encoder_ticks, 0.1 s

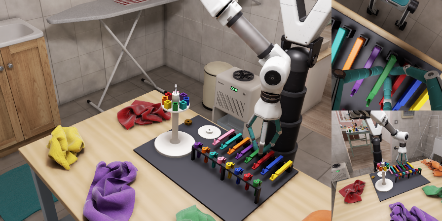R joints 98 2 -128 110 82 -52 23, 421 104 51, 1 0 -100, 8 100 0, 12, tips 0 -14 199, 9 7 199, -9 7 199. Torso joints 485. Base. Camera 1308 514 803, -61 -58 -54, -69 72 0
3158,2069,587,3300,2987,1456,2310,12,0,-14,199,9,7,199,-9,7,199,485,0,0,2048

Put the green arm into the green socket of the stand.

3165,2080,605,3313,2990,1437,2309,0,0,-6,197,7,0,197,-7,1,197,486,0,0,2048
